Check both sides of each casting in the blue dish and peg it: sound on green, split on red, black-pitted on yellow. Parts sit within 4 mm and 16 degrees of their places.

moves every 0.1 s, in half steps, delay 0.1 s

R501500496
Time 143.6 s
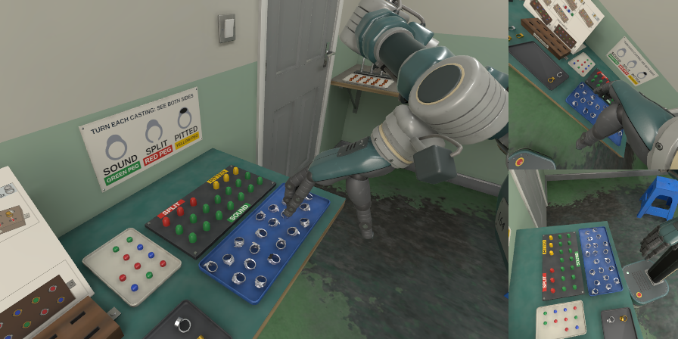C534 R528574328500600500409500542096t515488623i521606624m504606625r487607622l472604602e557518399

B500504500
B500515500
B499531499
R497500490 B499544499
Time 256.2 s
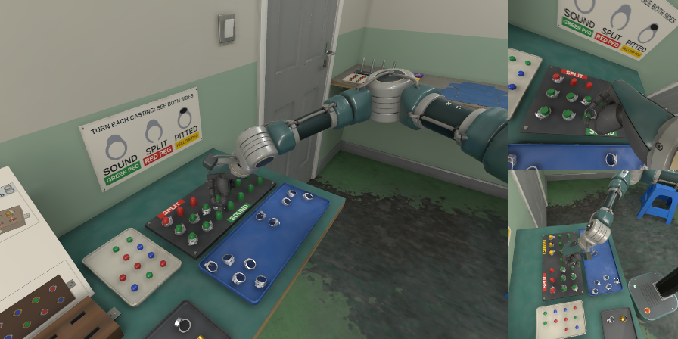C534 R476622392487598488439501579010t515528625i515564625m506543572r490541564l479540558e575552403

R503510499503500499500
hold
hold
R500498496
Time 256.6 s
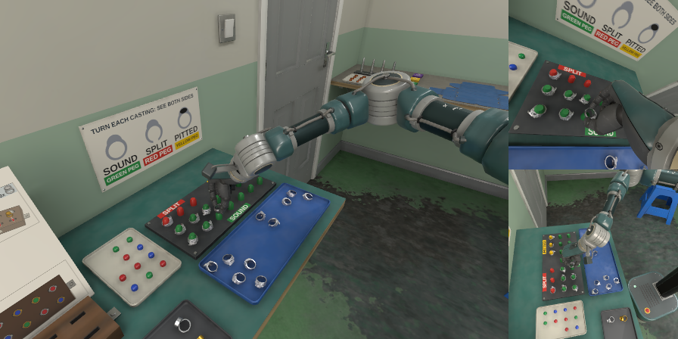C534 R476624393489599492439500580010t515528625i515564625m506543572r490541564l479540558e574553402

hold
R501502496
R503508499
R503516499
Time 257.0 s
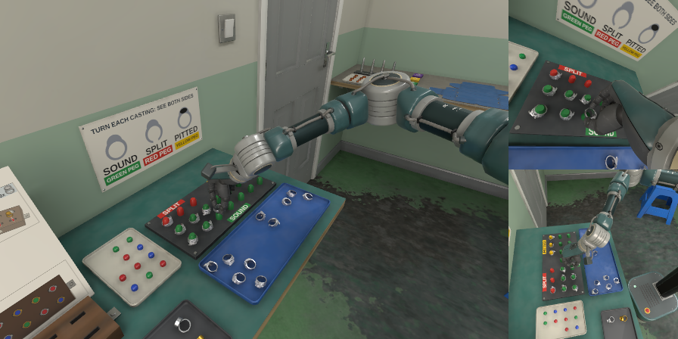C534 R476625393489599492439500580010t515528625i515564625m506543572r490541564l479540558e574553402

R501520498
R501520496
R501518496
R501514498
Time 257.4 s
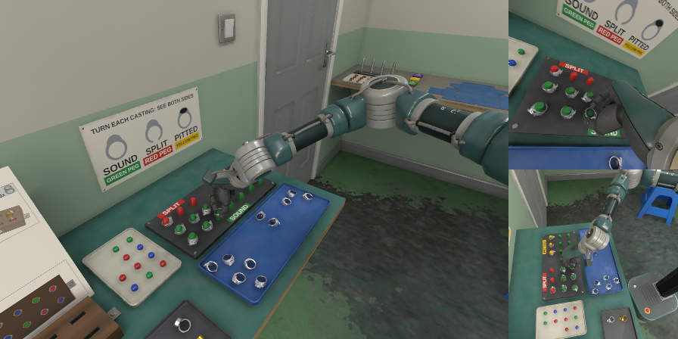C534 R476629393489599491439500579010t515528625i515564625m506543572r490541564l479540558e573556402

R501508498
hold
hold
hold
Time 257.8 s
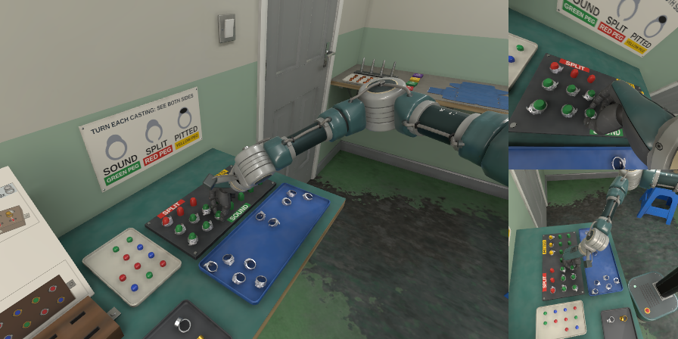C534 R476631393489599491439500580010t515528625i515564625m506543572r490541564l479540558e573557402

hold
hold
R501498498
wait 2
R501496498t500502500i500499500
R501494498t501500500i500499500
R501492498t500499500i500501500
R501488498t500498500i500502500
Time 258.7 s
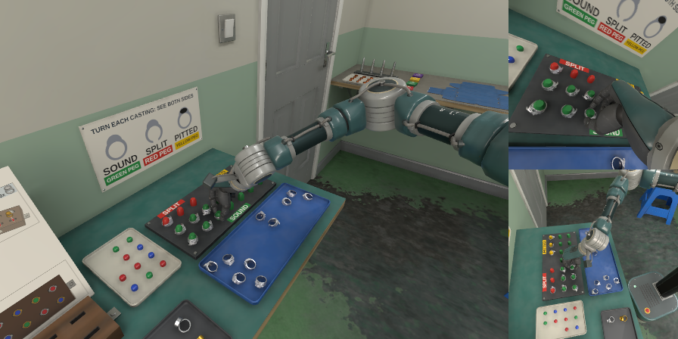C534 R476630393489599491439500580011t516528625i515564626m506543572r490541564l479540558e573557402

R501476498t500498500i500503500
R504466500500502500500t500497500i500503500
R524466510500506500500t500497500i500504500m500500501r500500501l500500501e520478510
R546472520501508498500m500500502r500500502
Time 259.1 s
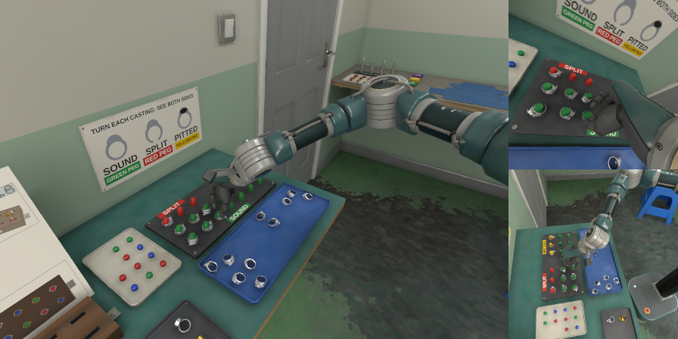C534 R477626393488599492440500580015t516525625i515567626m506543572r490541564l479540558e574555402

R570482534502512494500
R588494543503516493500l500499501
R599500550503520493500
R604500554505520493500e578496516
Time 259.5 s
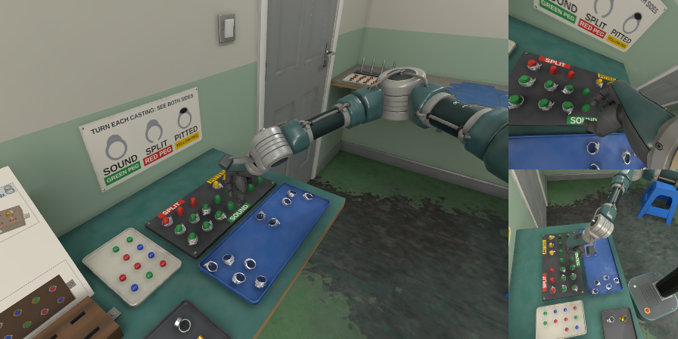C534 R490622400491599494447500585018t515524625i516570626m506543574r490541565l479539559e585552406

R605498554506520491500e579492512
R604500552504520491500
R601506550503520493500
R595514548503520493500
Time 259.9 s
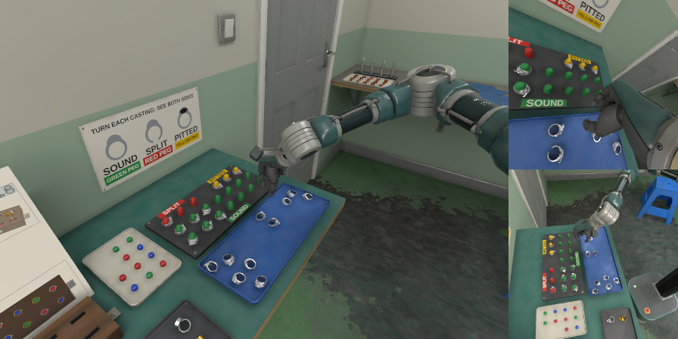C534 R512622412495600498460500592018t515523625i516570626m506543574r490541565l478539559e603551409

R577518539502516494500
R558516527502512494500
R531508514
hold
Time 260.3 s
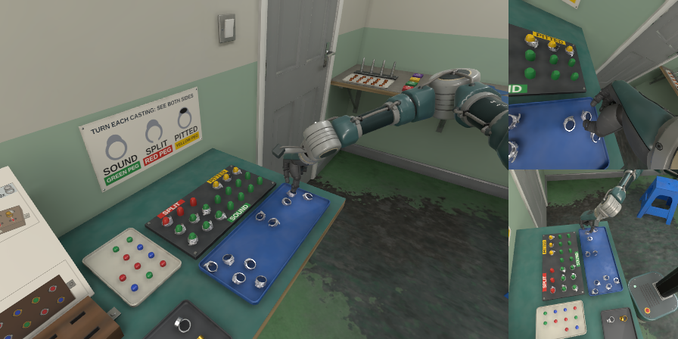C534 R529626421499600499471500596018t515523625i516570626m506543574r490541565l478539559e616553409

hold
hold
R501510496
R501522496
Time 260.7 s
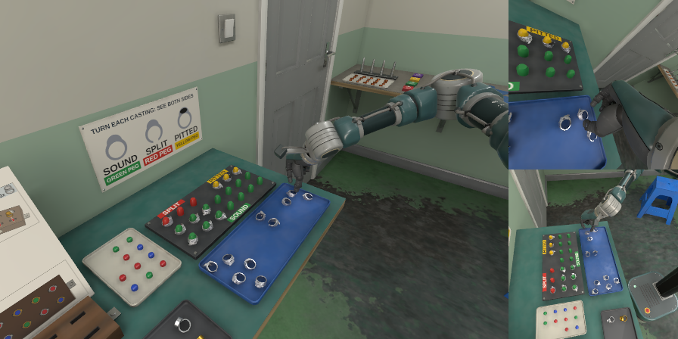C534 R530626422500600500472500596018t515523625i516570626m506543574r490541565l478539559e617553409

R501528496
R499524497
R501520498
R501514498
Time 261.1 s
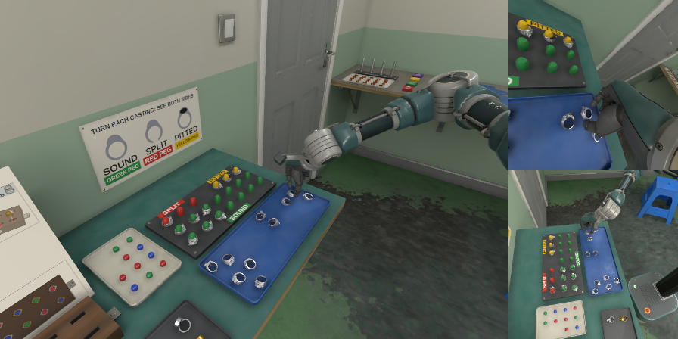C534 R530632422500600500472500596018t515523625i516570626m506543574r490541565l478539559e615554409

hold
hold
hold
Rt500507500i500494500
hold
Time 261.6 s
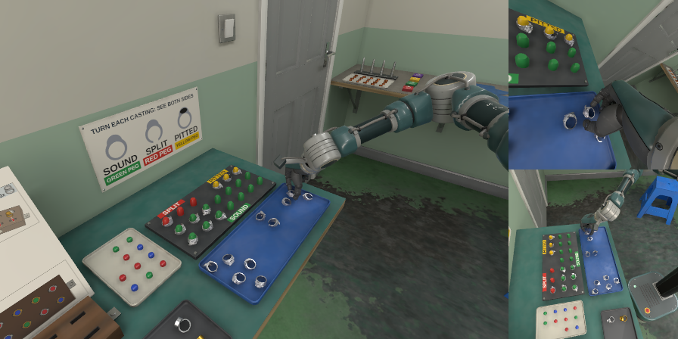C534 R530634422500600500472500596018t515523625i516570626m506543574r490541565l478539559e615555409

Rt500507499i500493499
Rt499506499i500493499
Rt500503499i500496499
Rm500500499r500500499l501500499
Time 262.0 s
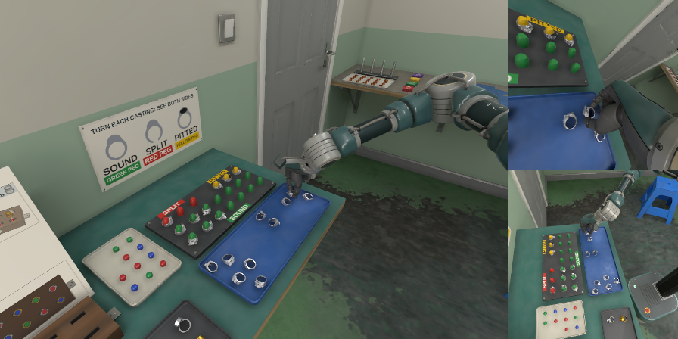C534 R530634422500600500472500596010t515530625i515565626m506543574r490541565l478539559e615555409

R501494496m500500498
R501484496r500500498l500501498
R492470493495498502500e506488500
R477464482483492506500e508484501
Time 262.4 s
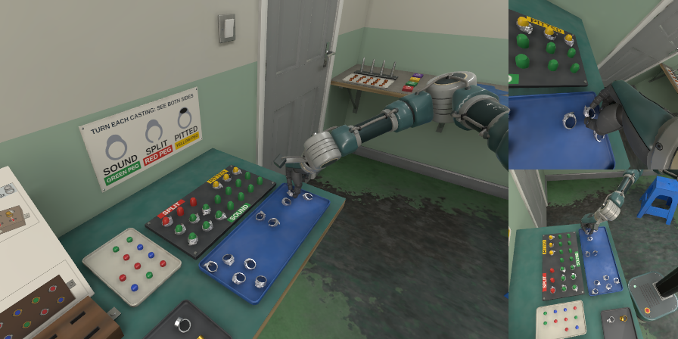C534 R530632422500600500472500596010t515529625i515565626m506543572r490541564l479539558e615554409

R463462468466484510500e506488502
R452466458454478514500e506492500
R448464447447474516500e499494502
R446460440441472518500
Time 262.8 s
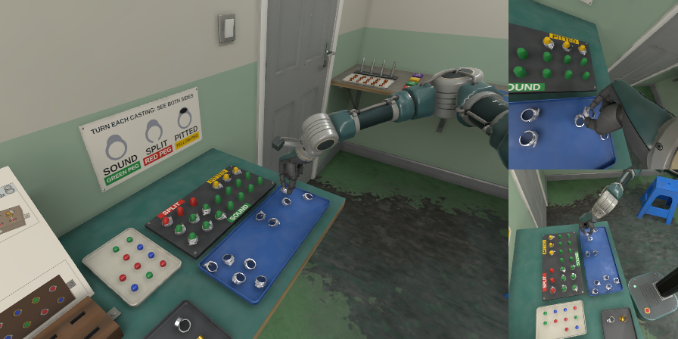C534 R523625415494597478462519591010t515529625i515565626m506543572r490541563l478540557e616552409

R449452437439470519500
R456440437438470521500
R463426440438470521500
R473414444437470518500
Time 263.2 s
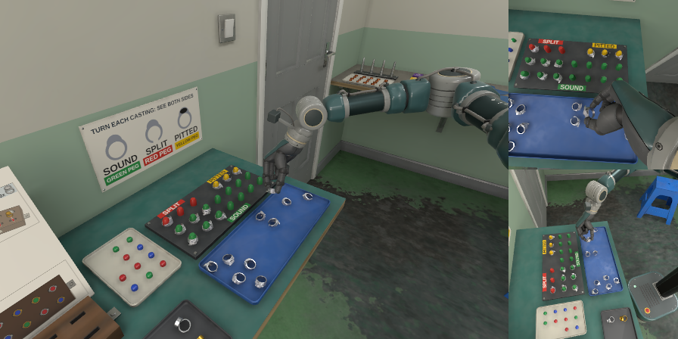C534 R512615402492578438441546566010t515529625i515565626m506543572r490541563l478540557e614552409

R480400451437470518500
R488390461436470520500e470506501
R496384471439472519500e463504501
R503378482441472518500
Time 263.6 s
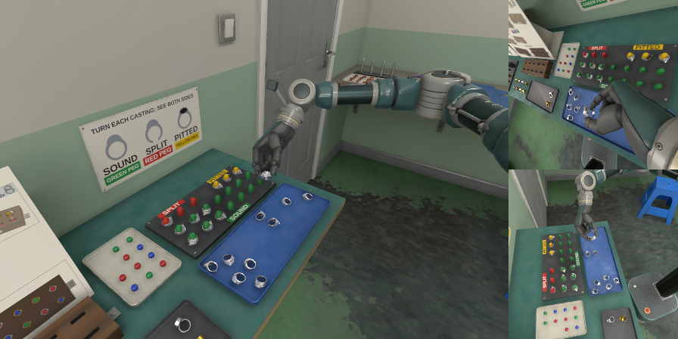C534 R508594391500543410423558527010t515529625i515565626m506543572r490541563l478540557e608553409

R510390491448474516500
R512410498458478514500e467528496
R510440502471486508500e475528497
R506474500e488518497
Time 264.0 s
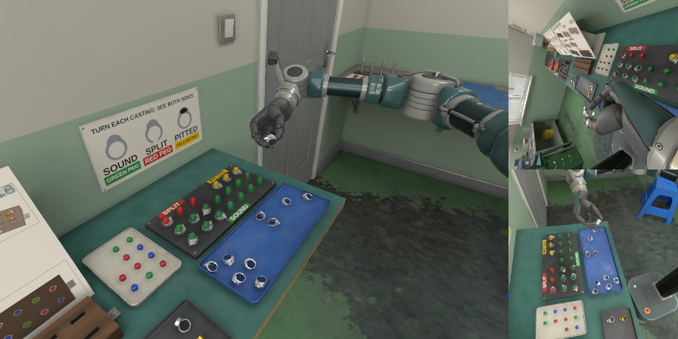C534 R510570389514509401415551493010t515529625i515565626m506543572r490541563l478540557e602555409

hold
hold
hold
hold
hold
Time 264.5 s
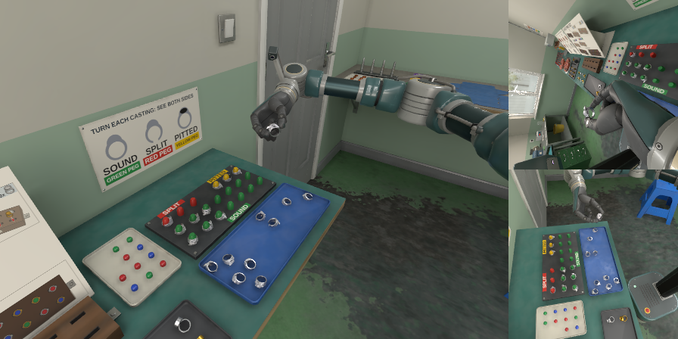C534 R510566389516503401414550487010t515529625i515565626m506543572r490541563l478540557e601558409

R500502494
hold
R501500496
hold
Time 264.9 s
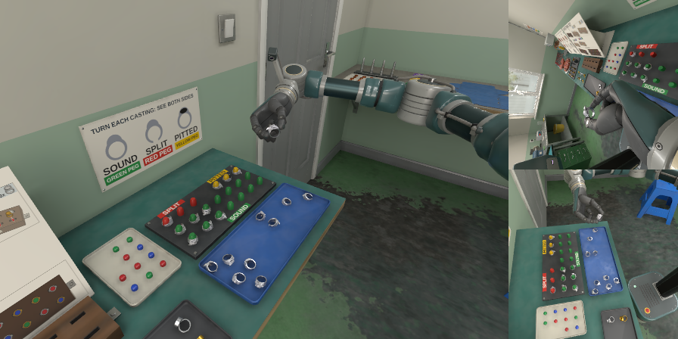C534 R510567389517503401414550487010t515529625i515565626m506543572r490541563l478540557e600558409

hold
R498520493512494507500
R494544487527490513500e486516497
R486566486540486518500
R483582489551484524500
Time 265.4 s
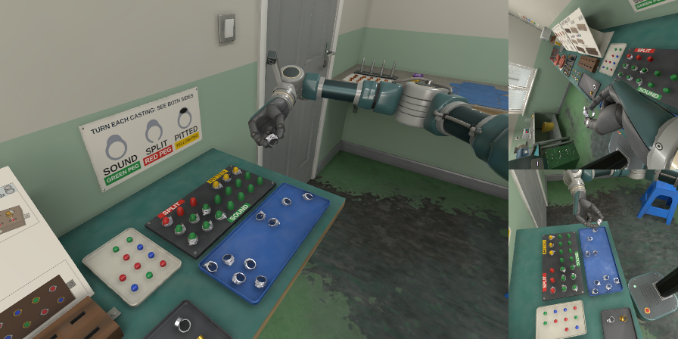C534 R509573388521517404412546489010t515529625i515565626m506543572r490541563l478540557e599559409

R476590495557480529500
R471590504559478530500
R463586513562478529500
R458582520561480530500e472500495
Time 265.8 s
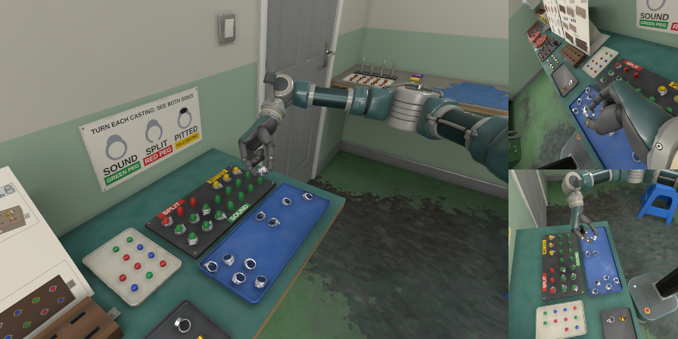C534 R504594389526558423406532492010t515529625i515565626m506543572r490541563l478540557e594561408

R452572524563480531500
R448564529563480531500
R439552534563480531500
R436546537561480530500
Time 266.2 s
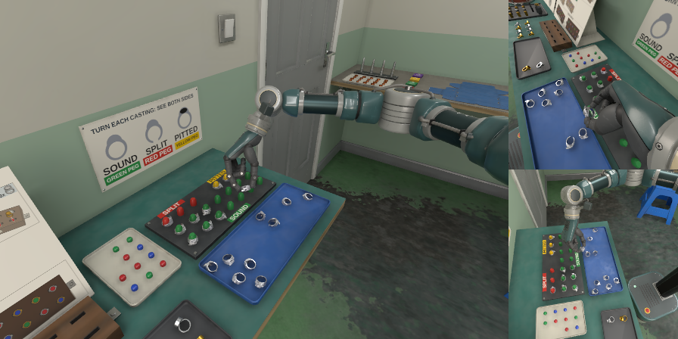C534 R493611397519590460402515488010t515529625i515565626m506543572r490541563l478540557e588562406

R434538536559480530500
R437534533556482528500
R446532528547486523500e476504490
R460530521536490518500
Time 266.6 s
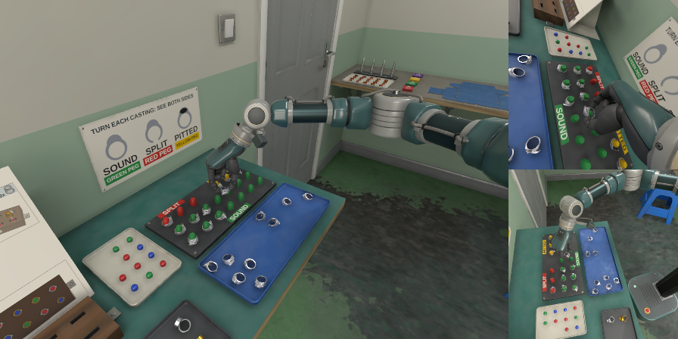C534 R478619407503600502403503477010t515529625i515565626m506543572r490541563l478540557e582564404

R477522510520494510500
R493518502507498505500
hold
R503502497
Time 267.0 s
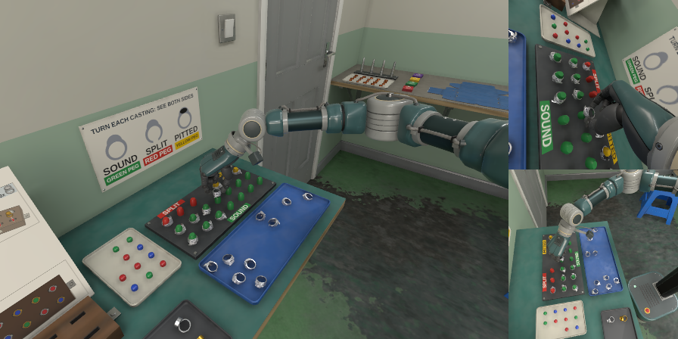C534 R474624410496599514404500473010t515529625i515565626m506543572r490541563l478540557e579565403

hold
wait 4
R501496498
hold
hold
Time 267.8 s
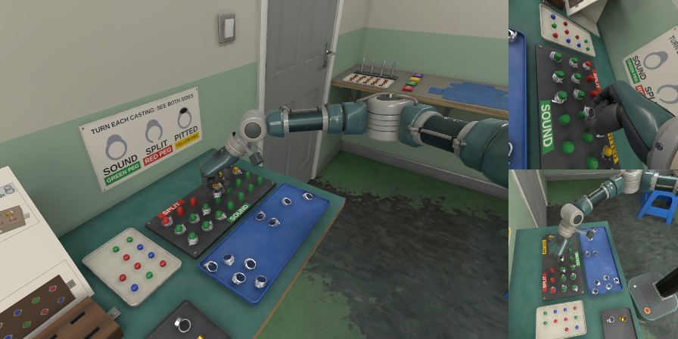C534 R474624410496599514404500474010t515529625i515565626m506543572r490541563l478540557e579565403

R501498496
hold
R503500497
R504506495
R504512495
R501518496
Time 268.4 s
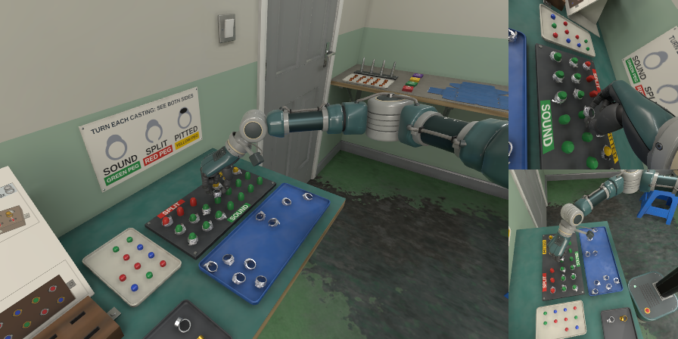C534 R474625410496599514404500474010t515529625i515565626m506543572r490541563l478540557e580565403

R501520498
R501522496
R501518496
R501512496
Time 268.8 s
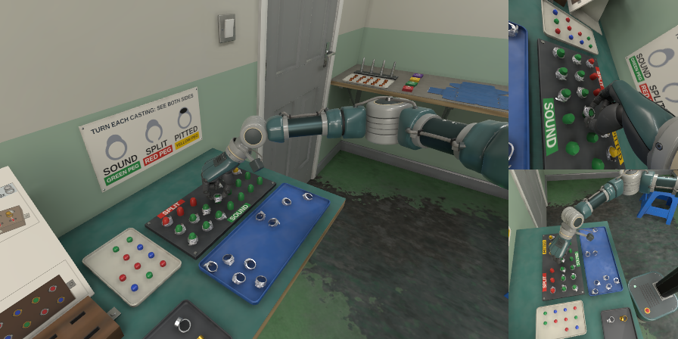C534 R474629409496599514404500474010t515529625i515565626m506543572r490541563l478540557e579567403

hold
R501500496
hold
hold
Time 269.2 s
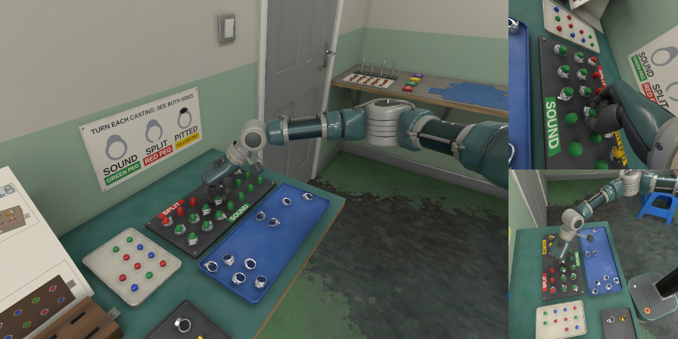C534 R474631409496599514404500474010t515529625i515565626m506543572r490541563l478540557e579568403

Rt500502500i500499500
R501496498t501500500i500499500
R501492498t500499500i500501500
R501486496t500498500i500502500
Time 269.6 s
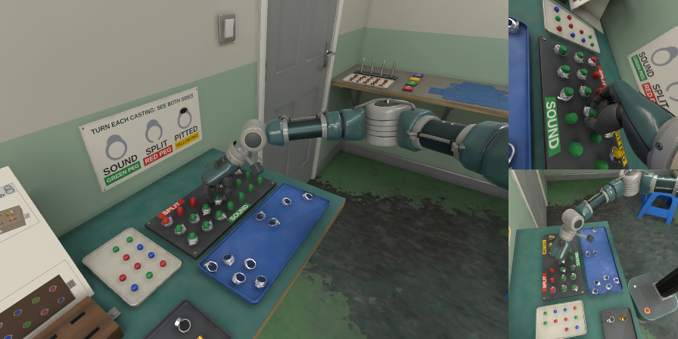C534 R474631409496599514404500474011t515529625i515565626m506543572r490541563l478540557e579568403

R501474496t500498500i500503500
R505464498500498500500t500497500i500503500
R528464500499490497500t500496500i500503500m500500501r500500501l500500501
R556472500497478497500r500500502
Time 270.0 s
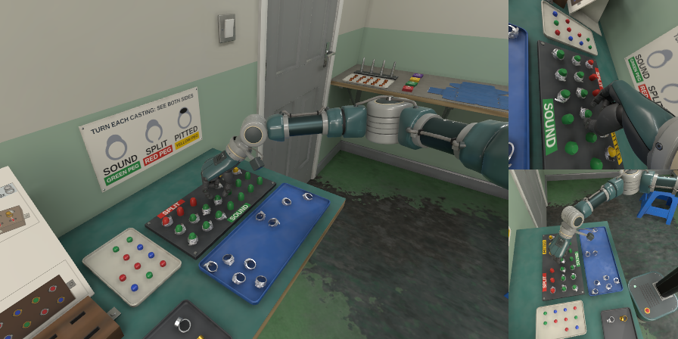C534 R474626409496599514404500473014t515526625i515568626m506543572r490541563l478540557e580566403

R585484501495464496500m500500502l500500501
R607494501491456494500l500500501e573498518
R621498503490450494500r500500501e576496515
R626500502490446494500e574498510
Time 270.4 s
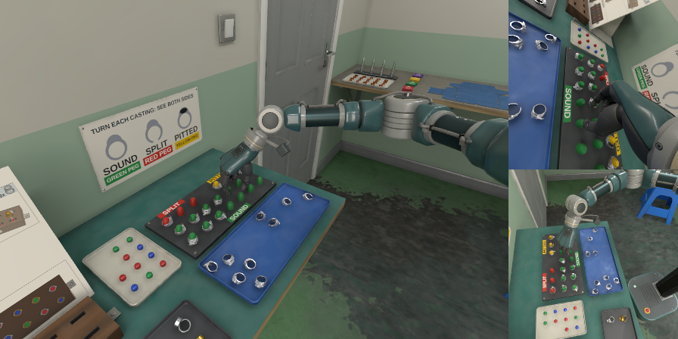C534 R490623410496599510412502452018t515523625i515570626m506543574r490541565l478540558e592565407

R623508503491448494500l501499501e564500506
R615514502491452494500
R594516501492458493500
R571516500494468493500
